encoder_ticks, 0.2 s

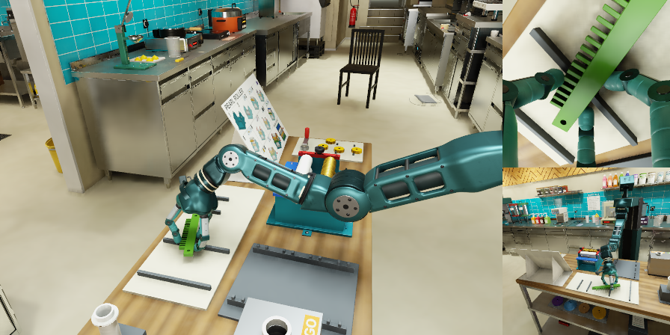R joints -21 53 55 24 -62 157, 665 298 30, 8 20 -98, -71 -68 -20, 44, tips 0 -34 153, 25 14 151, -25 14 151. Torso joints 573. Base. Camera 69 715 603, 60 -65 -47, -74 -67 -3
1804,2655,2674,2322,1342,3835,44,0,-34,153,25,14,151,-25,14,151,573,0,0,2048

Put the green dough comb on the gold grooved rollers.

1804,2655,2675,2321,1341,3836,29,0,-22,149,17,10,149,-16,9,148,576,0,0,2048
